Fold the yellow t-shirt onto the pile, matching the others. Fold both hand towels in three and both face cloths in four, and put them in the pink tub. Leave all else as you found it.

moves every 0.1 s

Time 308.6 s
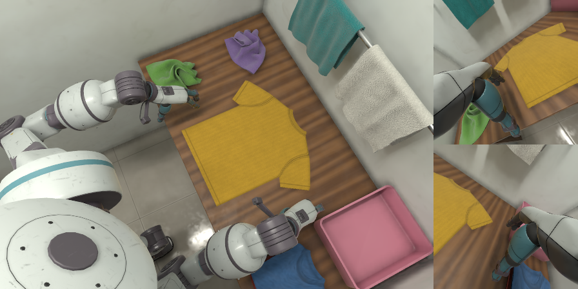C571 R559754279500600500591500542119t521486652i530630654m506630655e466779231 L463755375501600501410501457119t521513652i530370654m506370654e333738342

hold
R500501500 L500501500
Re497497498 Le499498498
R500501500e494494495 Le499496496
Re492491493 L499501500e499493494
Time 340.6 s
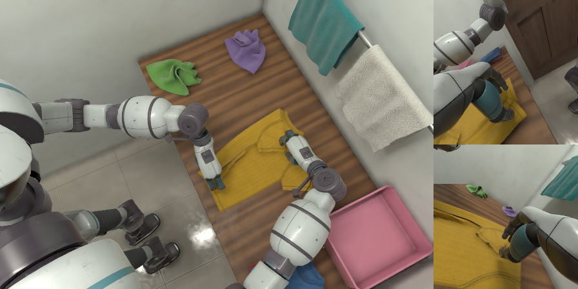C571 R563769342488593535469463588024t522536653i530580655m506580654e514730213 L492772318506599489453512587055t521480653i530404655m506404654e372743365

L491496513505500503500
L494497509
hold
hold
hold
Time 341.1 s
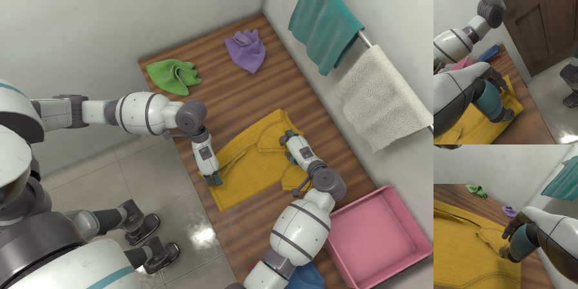C571 R563769342488593535469463588024t522536653i530580655m506580654e514730213 L489770322503600494453507588055t521480653i530404655m506404654e371741368

L500500496497500499500
L500501492494500497500
L501502491492500496500
L501502493492500495500
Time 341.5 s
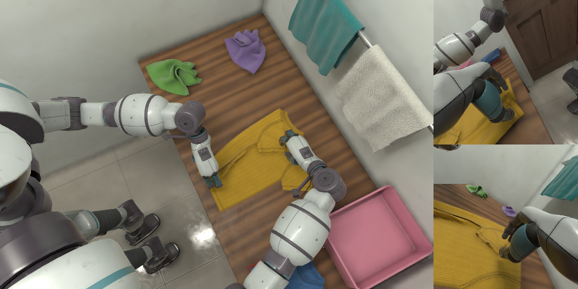C571 R563769342488593535469463588024t522536653i530580655m506580654e514730213 L489771319506599488453513587055t521480653i530404655m506404654e369742366

L501503495491500495500
L500506496492500495500
L500512498495500497500
L500516498498500499500
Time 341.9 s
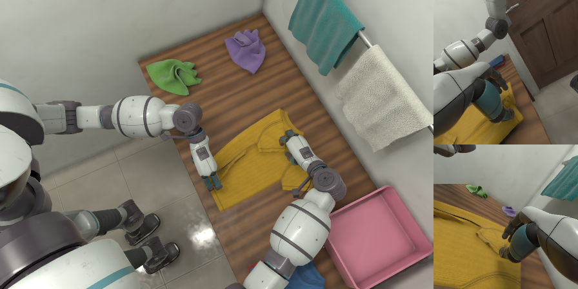C571 R563769342488593535469463588024t522536653i530580655m506580654e514730213 L490773317513596476454527585055t521480653i530404655m506404654e365744362

L501512499499500500500
hold
hold
hold
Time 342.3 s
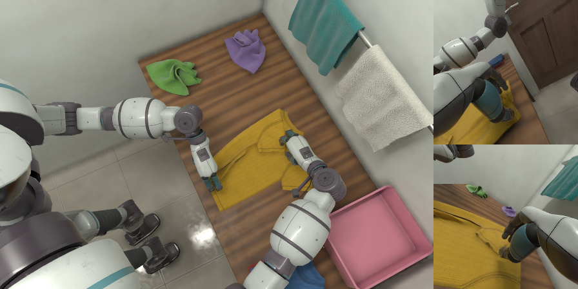C571 R563769342488593535469463588024t522536653i530580655m506580654e514730213 L490776317513596476454528585055t521480653i530404655m506404654e365744362

L497500504
L496500509
L495501512e494498502
L495501512
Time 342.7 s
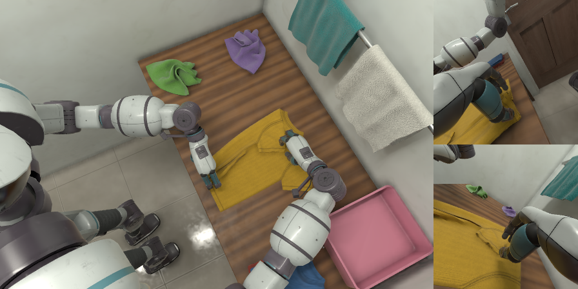C571 R563769342488593535469463588024t522536653i530580655m506580654e514730213 L489776320513596476454527585055t521479653i530404655m506404654e363743363

L495500512
L495500513t500501500
L494501514
L494501515t500502500
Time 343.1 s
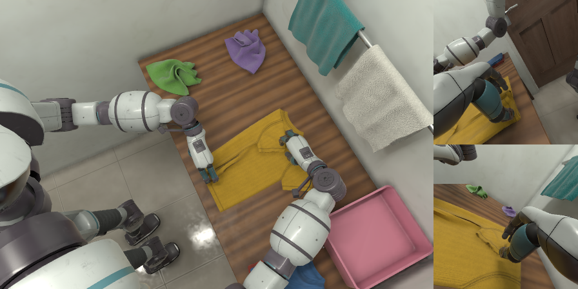C571 R563769342488593535469463588024t522536653i530580655m506580654e514730213 L487776324513596476454528585054t521479653i530404655m506404654e361742365

L494500515
L495500515
L495501514
L495501514
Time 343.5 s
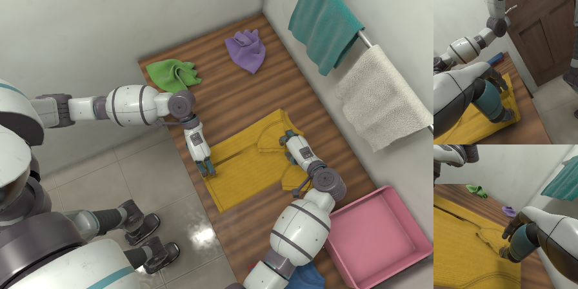C571 R563769342488593535469463588024t522536653i530580655m506580654e514730213 L484776331513596476454528585055t521480653i530404655m506404654e358740368

L495501513
L496500513
L497500512
L497501511
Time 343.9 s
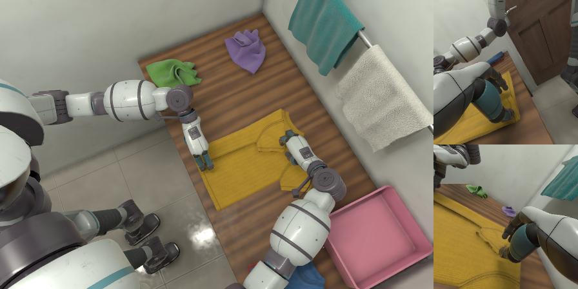C571 R563769342488593535469463588024t522536653i530580655m506580654e514730213 L482776337513596476454528585055t521480653i530404655m506404654e356738370

L498501506
hold
hold
L500493501502500501500
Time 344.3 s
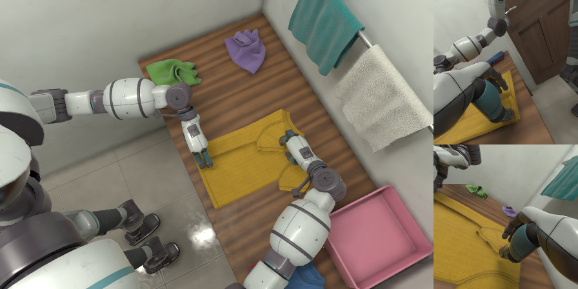C571 R563769342488593535469463588024t522536653i530580655m506580654e514730213 L482776338513596476454527585055t521480653i530404655m506404654e356738371

L501485503504500502500
L501480504506500503500
L501480503506500504500t500499500
L501480503506500503500
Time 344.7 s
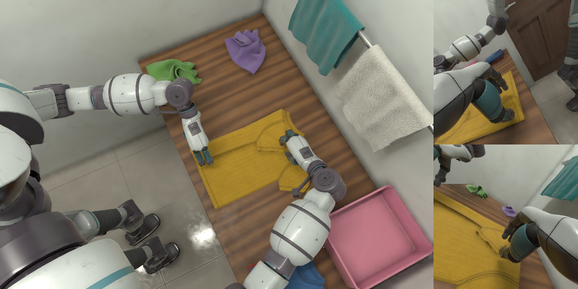C571 R563769342488593535469463588024t522536653i530580655m506580654e514730213 L482770340510598482454520586056t521481653i530404655m506404654e359735375

L501482503505500503500
L501489502
hold
hold
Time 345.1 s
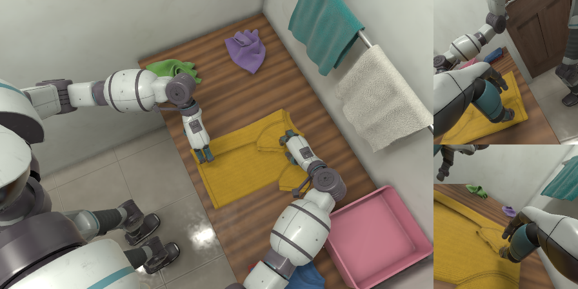C571 R563769342488593535469463588024t522536653i530580655m506580654e514730213 L482764341506599488453514587055t521480653i530404655m506404654e361734378

hold
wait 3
L500499500
Le501502497
hold
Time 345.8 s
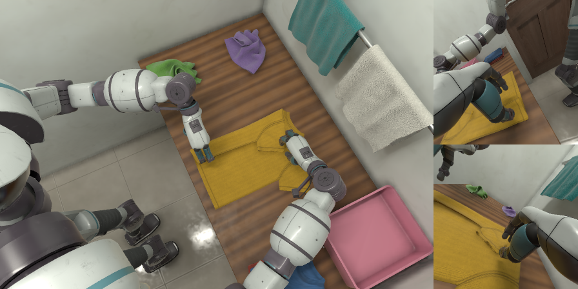C571 R563769342488593535469463588024t522536653i530580655m506580654e514730213 L482764341507599487453514587055t521480653i530404655m506404654e361734378

hold
hold
B500502497
B501508489
B502516477
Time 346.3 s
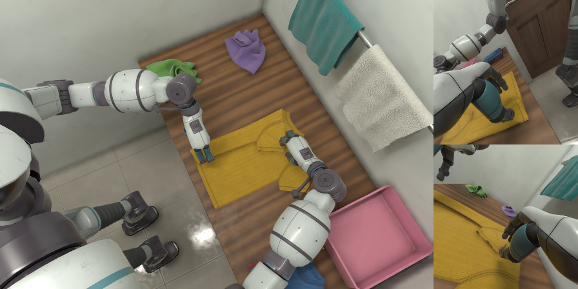C571 R563769341488593535470463588024t522536653i530580655m506580654e512730213 L482764341506599487453514587055t521480653i530404655m506404654e362735379

B503524466
B504529459
B505531457
B505530458
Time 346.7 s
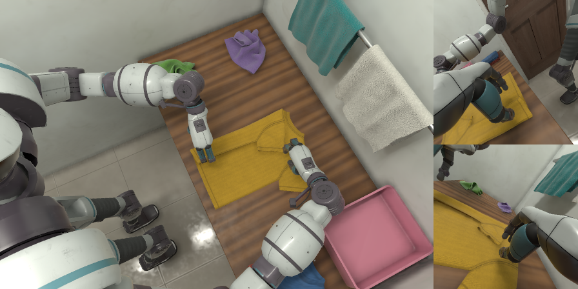C571 R565769333492593536480463591024t522536653i530580655m506580654e501730211 L485764342505599487464514592055t521480653i530404655m506404654e370735392

B504525464
B503519473
B501510485
hold
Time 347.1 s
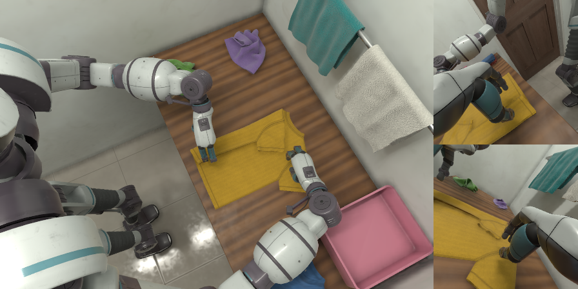C571 R567769327495593537488463592024t522536653i530580655m506580654e492730211 L487764342504599486472514595055t521480653i530404655m506404654e376735402

hold
hold
hold
hold
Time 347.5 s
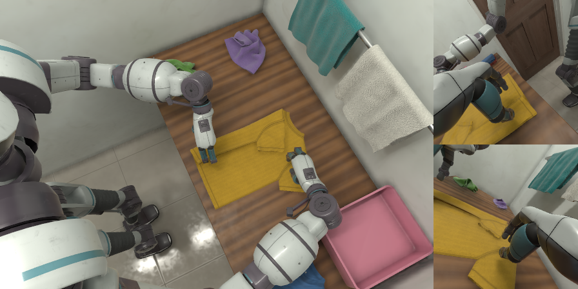C571 R567769326495593537488463592024t522536653i530580655m506580654e492730210 L487764341504599486472514595055t521480653i530404655m506404654e376735402

hold
hold
hold
R493498492499500500500t500498500i500502500m500502500 L508496507502496501500t500498500i500502500m500502500
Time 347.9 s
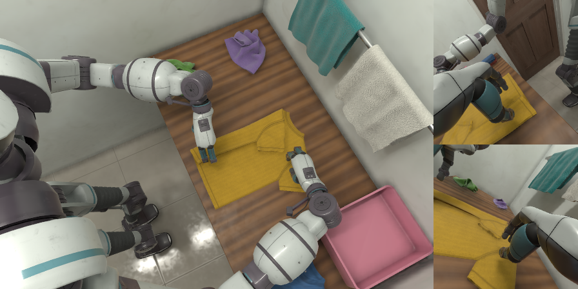C571 R567769326495593537488463592024t522536653i530580655m506580654e492730210 L487764342504599486472514595055t521480653i530404655m506404654e376735402

R485495486497499500500i500503500m500503500 L517493514503493501500t500495500i500506500m500505500
R482495482497499499500t500498500 L522491516504492501500t500492500i500509500m500508500
R482496482497499499500m500501500 L521492513504492501500t500490500i500505500m500510500
R480497482497499500500 L522493512504491501500t500496500i500505500m500505500
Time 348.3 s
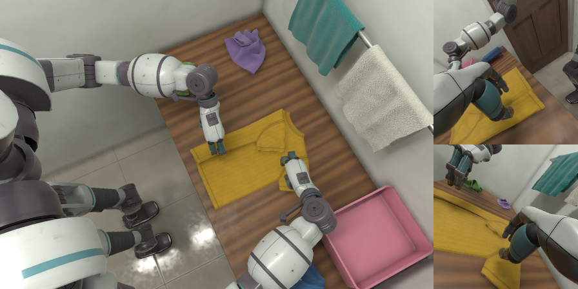C571 R560767320496594533487467593029t521534653i530583655m506583654e489730202 L495761348503600492461509592040t521473653i530412655m506412654e382734403

R480496483497499500500 L522494511504491501500t500497500i500504500m500504500
R478497483496499500500 L523496510503492501500t500501500i500501500m500501500
R478497483496498500500 L523498509503493501500t500493499i500505499m500503500
R477499483496498500500 L524500507502495500500t500499500i500501500m500501500
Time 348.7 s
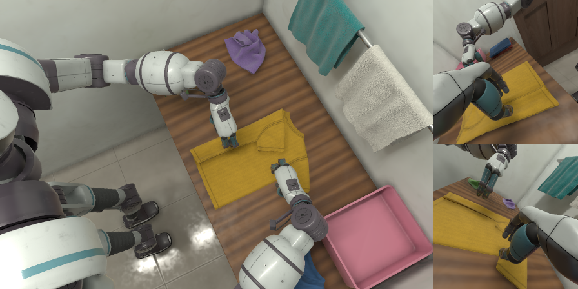C571 R552766313497596528485472595029t521534653i530583655m506583654e485728192 L504759352502600495452505587035t521471653i530415655m506415654e389733403

R476499484496499500500 L526500504501497500500t500498500i500502500
R474499485496499500500 L529500501i500499500
R474499486496498500500 L531499498501499499500
R473501486496497500500 L533500494501498499500e529502487
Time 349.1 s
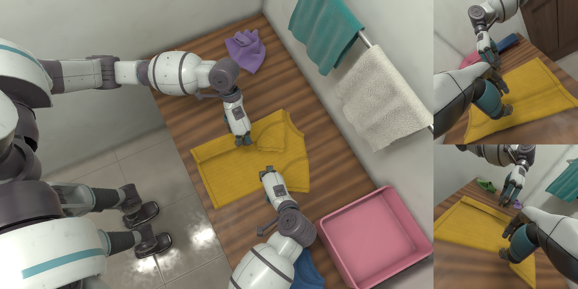C571 R540765305497598522483478596029t521534653i530583655m506583654e480726183 L517759353501600497448503585031t521468653i530416654m506416654e400733401

R472501487496497500500 L534500491
R472502488496496500500 L534500487500498500500
R472504489497495500500 L535499486500498499500
R472506490497495499500 L534500484500498499500
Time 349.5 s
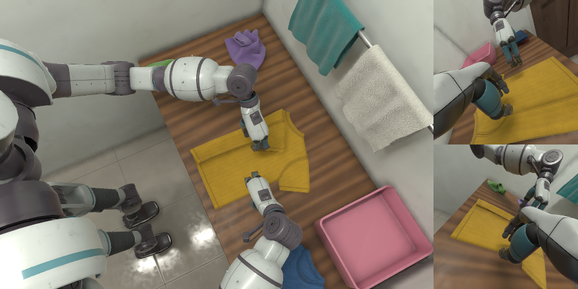C571 R528766300497599516477484596029t521534653i530583655m506583654e476723176 L531759348501600497445503584031t521468653i530416654m506416654e414733395

R472506491496495499500 L534499483500498499500
R473506492496495499500 L532499482501498499500
R473508493497496500500 L529500481501498499500
R473509494497496500500 L527500481500498499500
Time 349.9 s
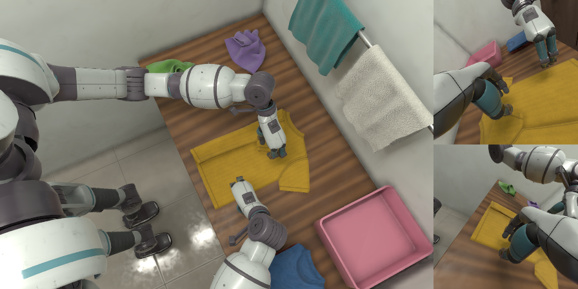C571 R518769297498599511471489595029t521534653i530583655m506583654e473722171 L543759342501600497444503582031t521468653i530416654m506416654e426731388

R475509495497496500500 L525501482500498499500
R476509496497496499500 L523503482
R475510497497496500500 L522506481500498500500e520493491
R475510497497496500500 L523506481e520489497
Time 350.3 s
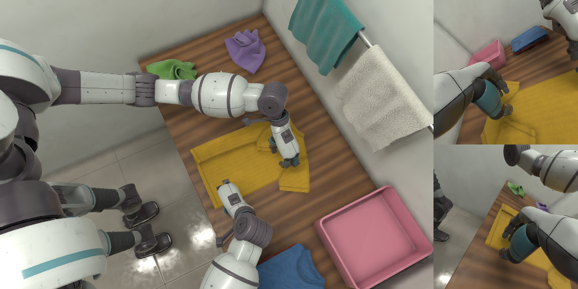C571 R507773295499600507466493594029t521534653i530583655m506583654e470721168 L554760334501600497442503581031t521468653i530416654m506416654e436729382

R477510498497496500500 L522508482501499499500e519491494
R486506499 L520510482501499499500e517495487
R495502499 L520511480500498499500
R500500499500500500500 L520511480
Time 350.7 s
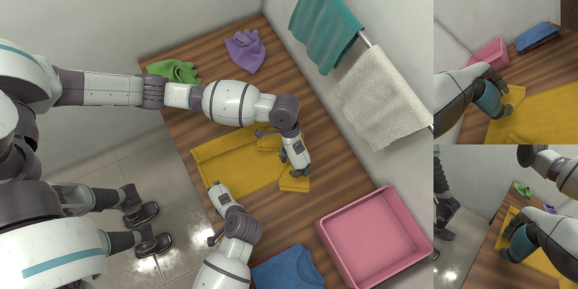C571 R500776294499600504462496592029t521534653i530583655m506583654e468722167 L564764325501600498440503580031t521468653i530416654m506416654e444726377

L518513479
L517512480500499499500
L516512480
L515513480500499500500
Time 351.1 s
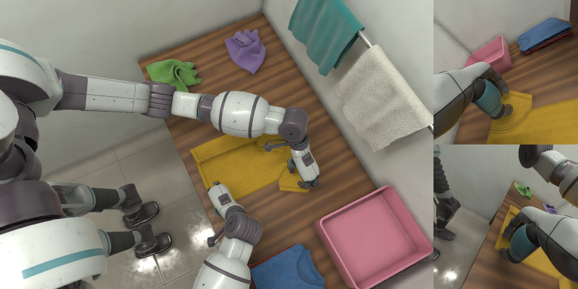C571 R500776294499600503462496592029t521534653i530583655m506583654e468722167 L571769318501600497439503579031t521468653i530416654m506416654e450725369

L515513479500498500500
L514513479
L512512479501499499500
L507507487
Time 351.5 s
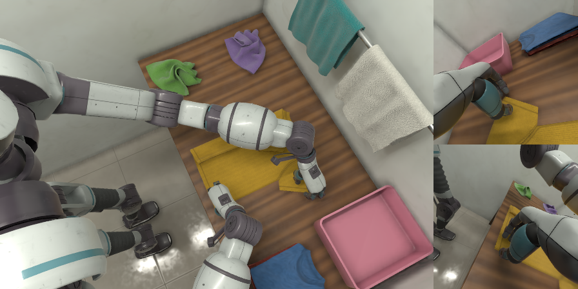C571 R500776294498600503462496592029t521534653i530583655m506583654e468722167 L578775308501600498437502578031t521468653i530416654m506416654e456723361

hold
hold
hold
L500501500
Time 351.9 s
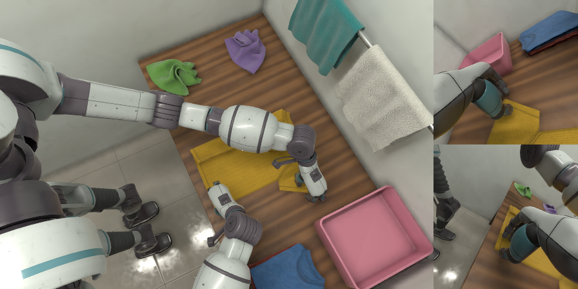C571 R500776294498600503462496592029t521534653i530583655m506583654e468722167 L578776307501600498437502578031t521468653i530416654m506416654e456723360

hold
hold
R501500500
hold
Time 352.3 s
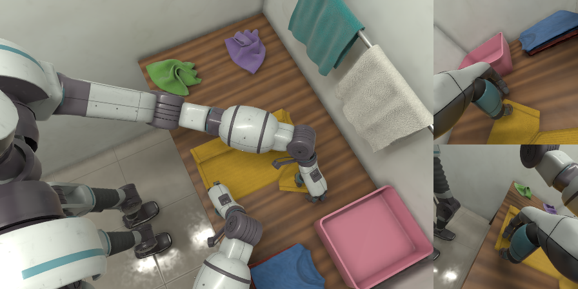C571 R500776294498600503462496592029t521534653i530583655m506583654e468722167 L578776307502600498437502578031t521468653i530416654m506416654e456723360

hold
hold
R500502499 L501501502501500501500
R500503499501500500500 L501501504
R500504499502500501500 L501502504502500502500e505495504
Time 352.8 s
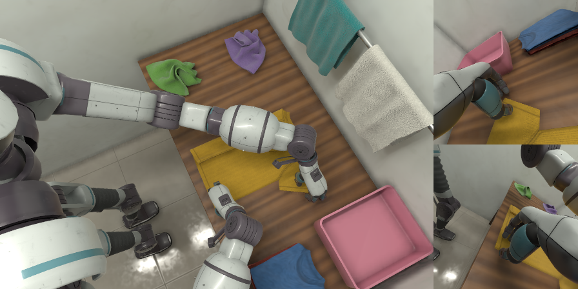C571 R500777293498600504462496592029t521534653i530583655m506583654e468722167 L578776307501600499437501578031t521468653i530416654m506416654e456722360

R500505499503500501500 L501504503503500502500e506493506
R500505499503500501500 L502505502503500502500e507491506
R501505499 L501506502502500502500e506492505
R501505500501500501500 L500506502e503495502
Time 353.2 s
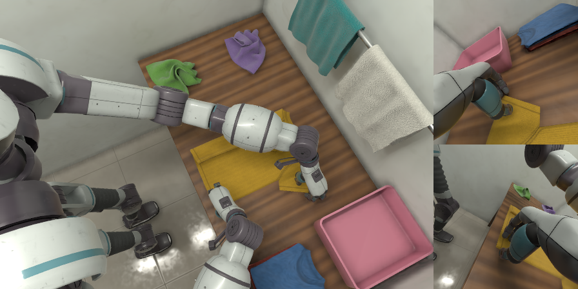C571 R500779293497600507462492592029t521534653i530583655m506583654e467722166 L579778309498600503437496578031t521468653i530416654m506416654e459719362

R500506501 L500506501e501499500
L500504500500500500500
hold
R500505500501500500500
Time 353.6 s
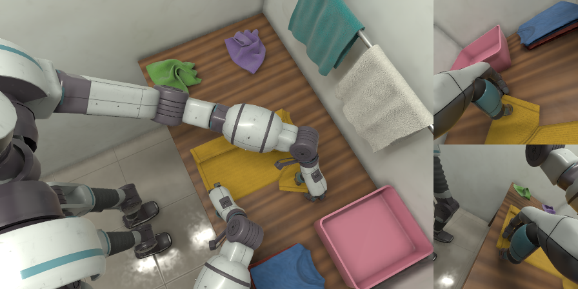C571 R500779293497600507462492592029t521533653i530583655m506583654e467722167 L579779309498600503437496578031t521468653i530417654m506416654e460719362

Li500500501
Rt500501500i500498500m500498500 Lt500498500m500502500
R499505501t500504500i500495500m500495500 L499502502t500495500i500503500m500505500
R499505503m500495500 L498502503i500505500
R499505504i500495500m500495500 L498502503t500496500m500505500
